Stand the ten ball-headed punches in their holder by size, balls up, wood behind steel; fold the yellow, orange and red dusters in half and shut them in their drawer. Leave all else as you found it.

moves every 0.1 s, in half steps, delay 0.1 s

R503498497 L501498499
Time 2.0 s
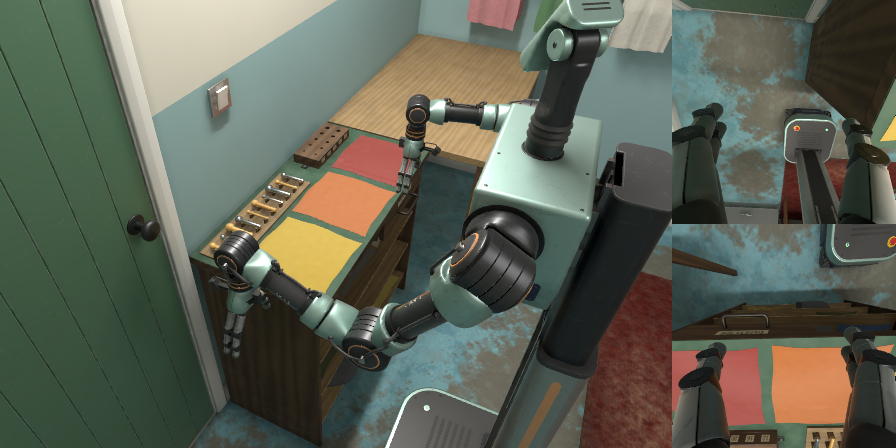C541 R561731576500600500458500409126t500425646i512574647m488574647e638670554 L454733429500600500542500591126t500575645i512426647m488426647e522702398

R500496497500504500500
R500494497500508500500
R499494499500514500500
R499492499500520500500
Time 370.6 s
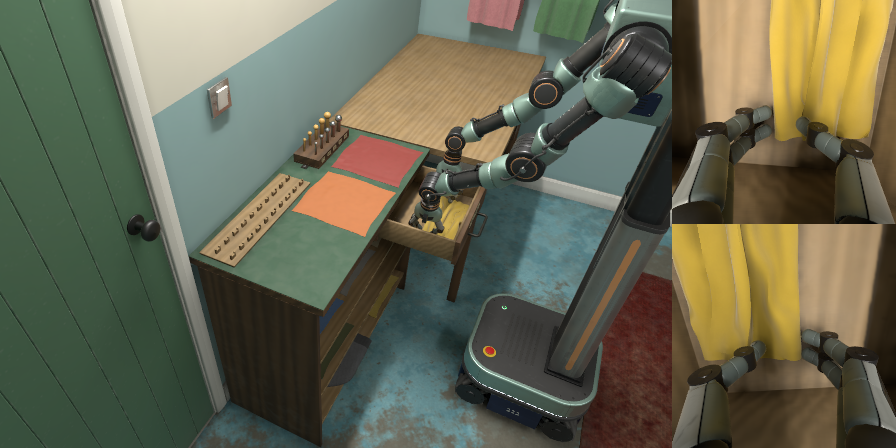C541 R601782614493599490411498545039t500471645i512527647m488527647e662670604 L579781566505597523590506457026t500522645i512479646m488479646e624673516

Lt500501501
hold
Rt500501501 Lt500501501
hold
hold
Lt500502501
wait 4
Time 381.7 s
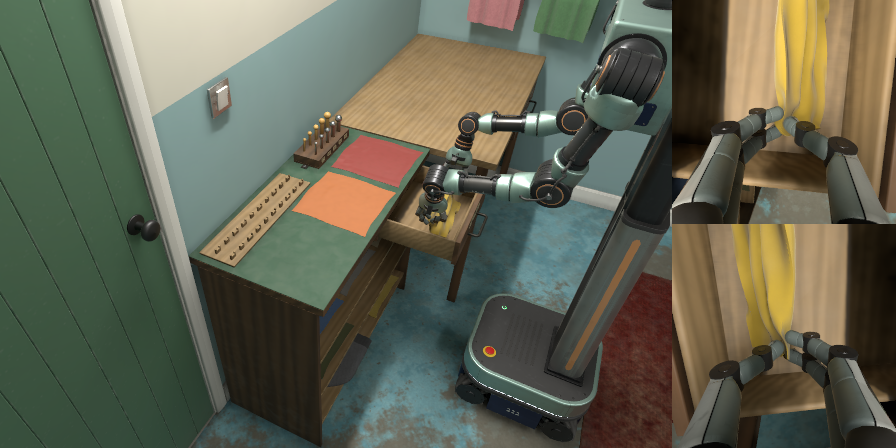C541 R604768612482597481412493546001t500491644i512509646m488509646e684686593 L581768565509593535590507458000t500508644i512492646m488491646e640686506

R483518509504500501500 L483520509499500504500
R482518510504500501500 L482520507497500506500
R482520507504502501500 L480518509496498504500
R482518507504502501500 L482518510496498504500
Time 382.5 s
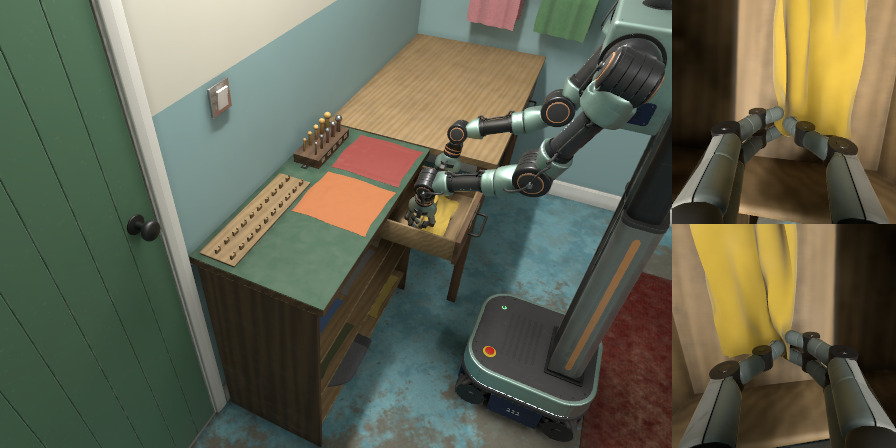C541 R597776616481597486412489546001t500491644i512509646m488509646e673682599 L573776569503595530590510458000t500508644i512492646m488491646e629682513

R486510506513500496500 L487510507490500507500
R489506503513500496500 L492508506492500506500
R493504501511500497500 L496504504492498506500
R497500500508500497500 L497500503
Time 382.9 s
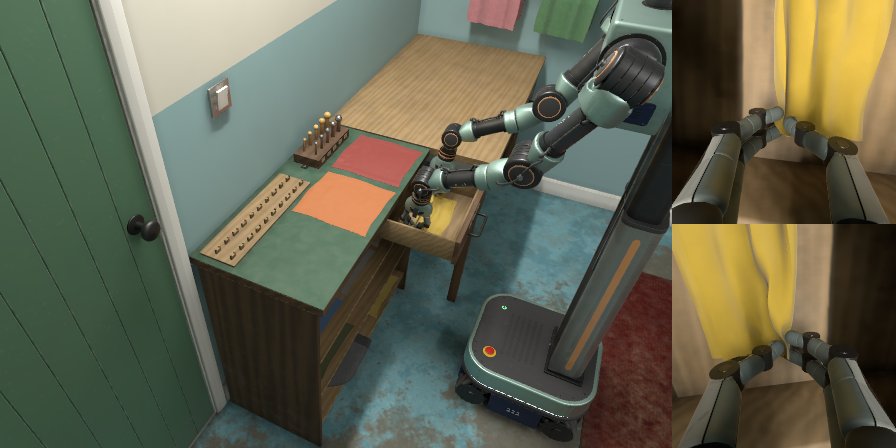C541 R593779618484599495412489545001t500491644i512509646m488509646e666679600 L569779571499597524590512458000t500508644i512492646m488491646e625679517

L500498500496500501500
hold
R501498499
hold
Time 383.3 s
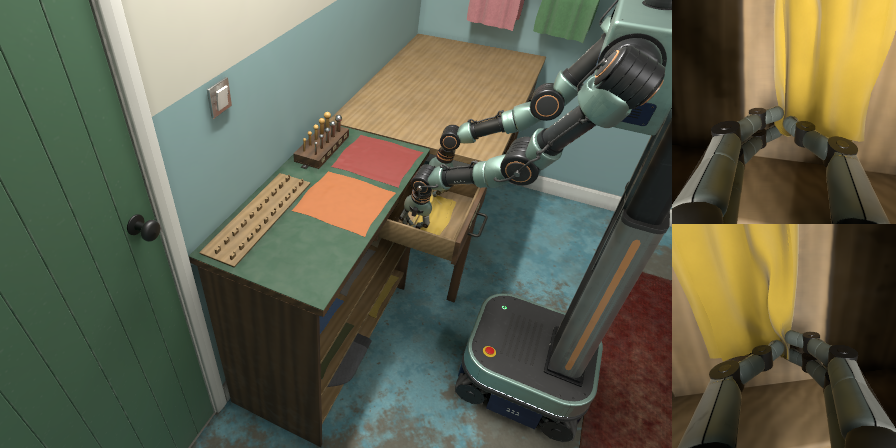C541 R592780618486599499411488545001t500491644i512509646m488509646e664678600 L569780571497598520590512458000t500508644i512492646m488491646e624678519

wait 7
Rt500501500i500499500m500500499 Lt500501500i500501500m500501499
R501496499t500496501i500502501m500503500 L501496499t500504501i500497500m500497500
Rt500494502i500505501m500505501 Lt500507501i500495500m500495500
Rt500494501 Lt500506501i500494501m500494501
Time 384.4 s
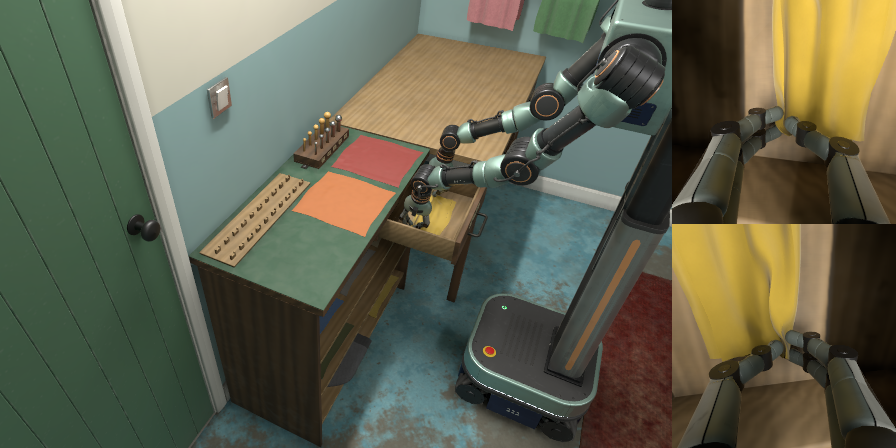C541 R592780618486599499411488545004t500490645i512510646m488511646e664678600 L568780571497598520590512458003t500511645i512490646m488490646e624678519

Li500496501m500496501
hold
Rm500501500
Rt500497500i500503500m500503500 Lt500503500i500497500m500497500
R501496501
Lm500498500
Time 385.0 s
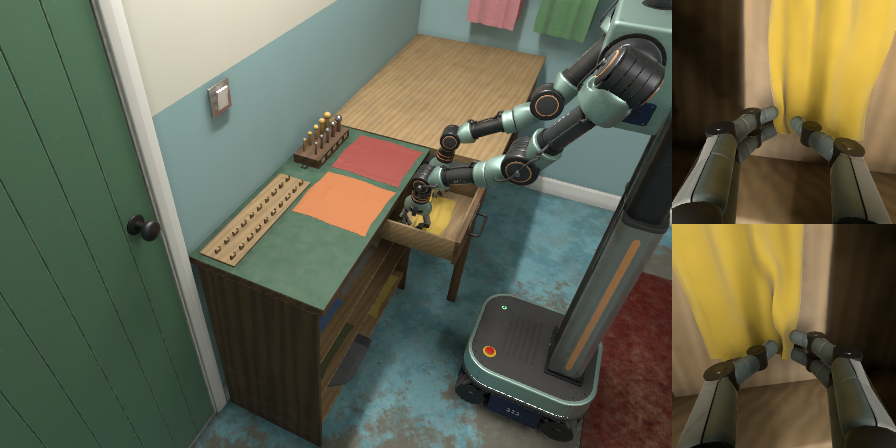C541 R592780618486599499411488545013t500484645i512515647m488515647e664678600 L569780571497598520590512458014t500516645i512485647m488485647e624678519

L500496500
R501496499t500497500i500503500m500503500 Lt500503500i500497500m500497500
hold
R501496499 L503496500t500502500
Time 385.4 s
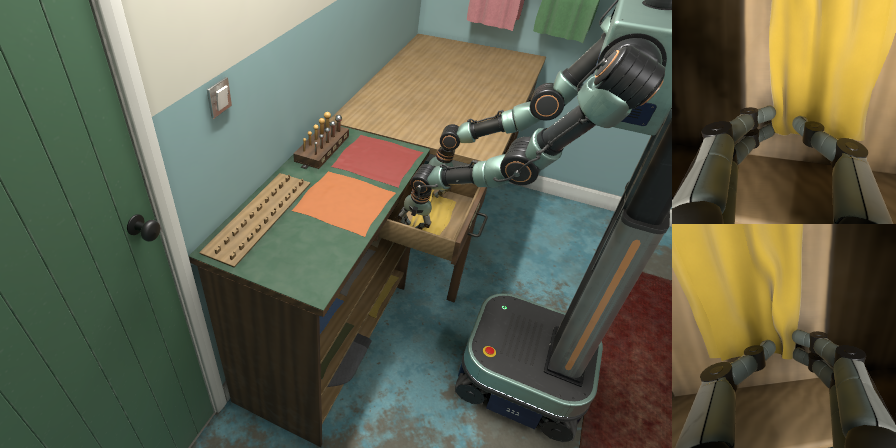C541 R592779619486599499411488545018t500481645i512517647m488517647e664678600 L568779571497598520590512458019t500519645i512483647m488482647e623678519

hold
Rt500498500i500502500m500503500 Lt500502500i500498500m500498500
Ri500502500 L501496499i500498500
R500496500
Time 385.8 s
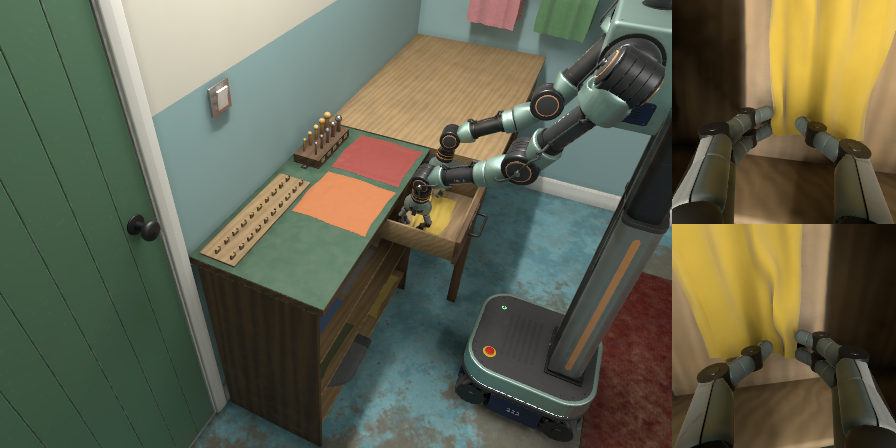C541 R592779619486599499411488545024t500479645i512520647m488520647e664678600 L568779571497598520590512458025t500521645i512480647m488480647e624678519

hold
R501496499499500501500t500499500i500501500 L501496499501500499500t500501500i500499500m500499500
R504492499494500503500 L503492497506500497500
R506486500490500507500t500499500i500501500m500501500 L501486496511500497500i500499500
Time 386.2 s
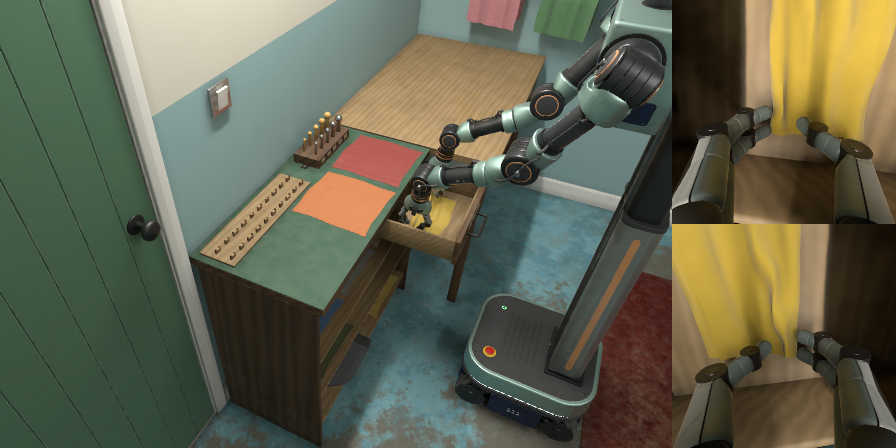C541 R592779618486599499411488545027t500477645i512521647m488522647e664678600 L568779571497598521590512458027t500523645i512479647m488478647e624678519

R506476500487500510500 L506478494514500497500
R507470499485500510500t500499500i500501500 L504468496514500497500t500501500i500499500
R506460500486500509500 L506460497513500496500
R506454500489500506500 L504454499510500496500m500499500
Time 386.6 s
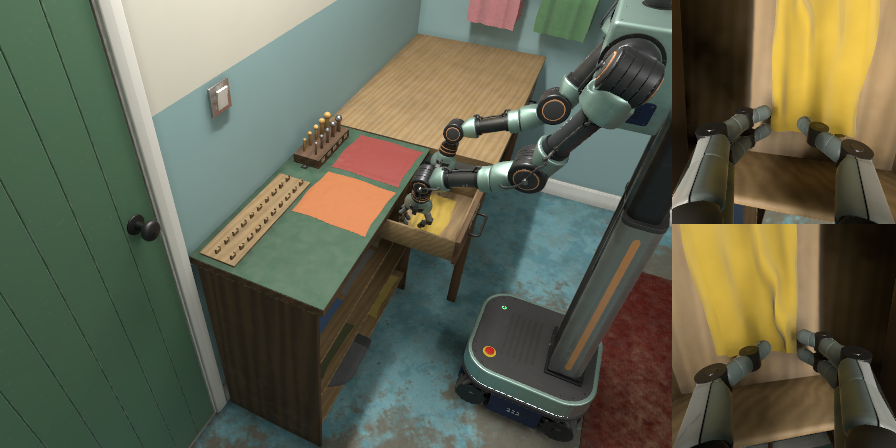C541 R592775618480598491412487546028t500477645i512522647m488522647e670681599 L569775571499596529590513459029t500523645i512478647m488478647e628681515

R504450499493500504500 L503450497508500497500
R504450499494500503500t500498500i500503500m500503500 L503450497506500497500t500502500i500498500m500497500
R503448500 L503450497506500497500
R503452500497500500500t500497500 L503450500t500503500i500497500m500497500
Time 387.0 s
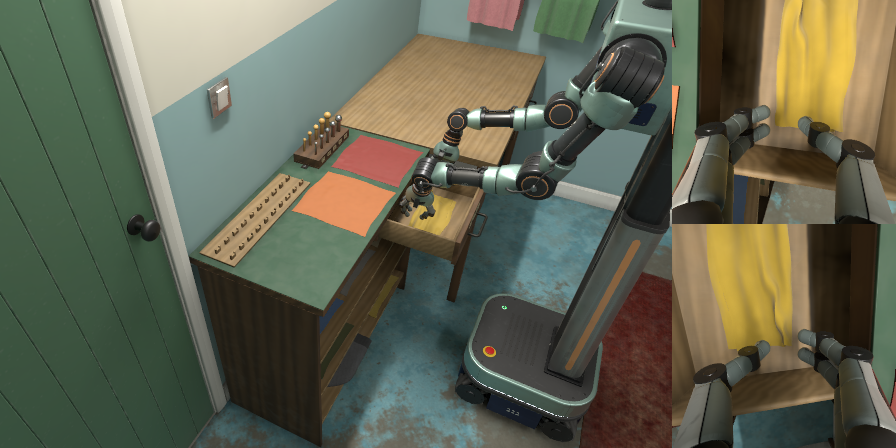C541 R593764618477596485413486547031t500475645i512524647m488524647e676684598 L569764571502594535591513460032t500525645i512477647m488476647e632684511

R499452499i500502500m500502500 L501452499503500497500i500497500
R497452500496500501500t500497500i500503500m500503500 L497452500504500496500t500503500i500497500m500497500
R494450503496500501500 L493452501i500497500
R492452506497500500500t500497500i500503500m500503500 L490452504t500503500m500497500
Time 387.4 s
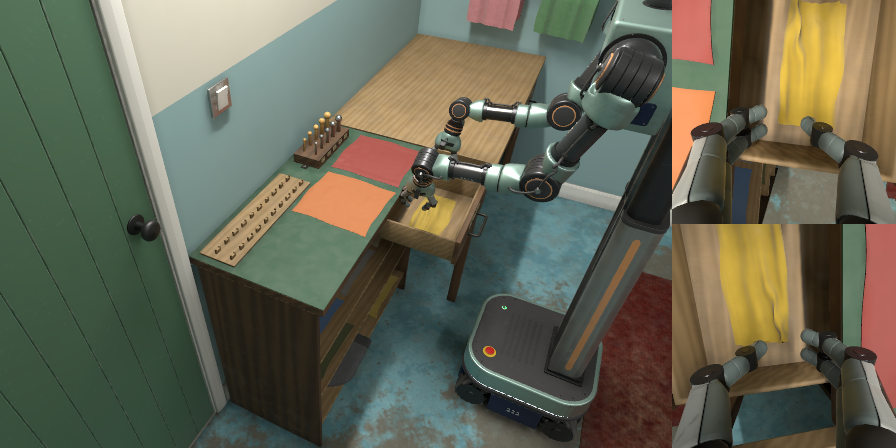C541 R593754618476596483413487547038t500472646i512527647m488527647e678684596 L569754571504593537591512460038t500528645i512473647m488473647e635685510

R487452507497500497500t500497500 L487450507i500497500
R484452507i500502500m500502500 L486452509500500497500t500503500m500497500
R484456507t500497500i500503500m500503500 L486456509499502496500t500503500i500497500
R486466506499500499500 L486466506m500497500
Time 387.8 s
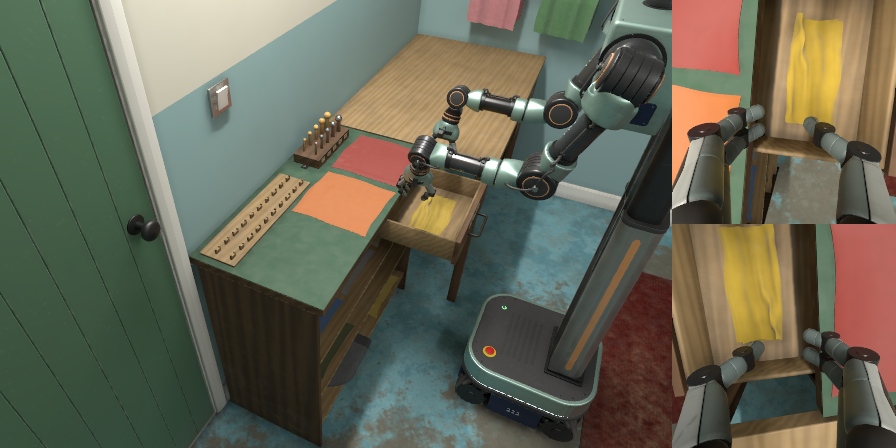C541 R590745620477595481413488547043t500469646i512529647m488529647e676683598 L566745572505593538591511460044t500531645i512470647m488470647e633684511

R490474504t500497500i500503500m500503500 L489474506t500503500i500497500m500497500
R493480504499498499500 L494480503499500499500t500502500
R497488503 L499488501
L500494500
